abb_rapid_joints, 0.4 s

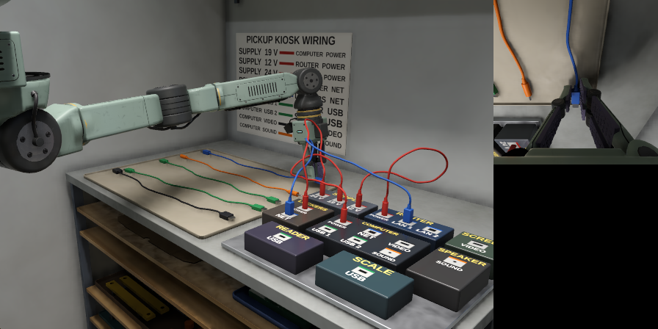R joints -17 90 80 42 89 93 -116, 920 -93 838, 0 -16 -99, 100 0 0, 14. Torso joints 615. Base. Camera 6 -833 1207, 64 71 -28, 74 -67 -1
MoveAbsJ [-16.5,90.3,79.7,42.4,89.1,92.9,-116.3], vmax, fine, tool0;
g_MoveTo 13.8;
Set_torso [614.5];
Set_base [0.0,0.0,0.0];

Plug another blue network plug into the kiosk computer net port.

MoveAbsJ [-11.3,96.8,81.5,35.2,89.9,99.4,-105.2], vmax, fine, tool0;
g_MoveTo 4.3;
